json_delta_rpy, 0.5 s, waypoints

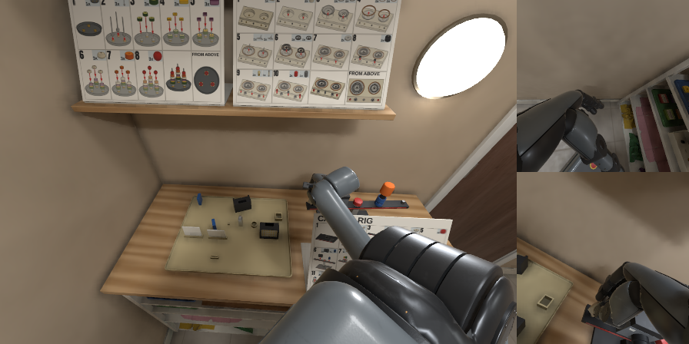R 364 -532 1088, 11 5 -99, 67 -74 4, 9, tips 17 33 123, 24 56 124, 6 60 125, -14 43 57. L 245 303 725, 26 -76 -60, -49 -64 59, 96, tips 17 13 122, 29 -106 123, 6 -107 125, -18 -107 121. Base. Head -40 42. Camera 114 -54 1655, 57 -48 -67, -64 -77 0

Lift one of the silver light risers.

{"right": {"position": {"x": 0.2, "y": 0.2, "z": 8.5}, "grip": 0.00, "thumb": {"thumb_x": -0.1, "thumb_y": 8.8, "thumb_z": -2.7}, "index": {"index_x": 0.0, "index_y": -1.6, "index_z": -0.3}, "middle": {"middle_x": 0.0, "middle_y": -6.2, "middle_z": -3.0}, "ring": {"ring_x": 0.1, "ring_y": 0.1, "ring_z": 0.0}}, "left": {"position": {"x": 0.0, "y": 0.1, "z": 0.0}}, "base": {"forward": 0.0, "left": -0.1, "turn_left": 0.0}}
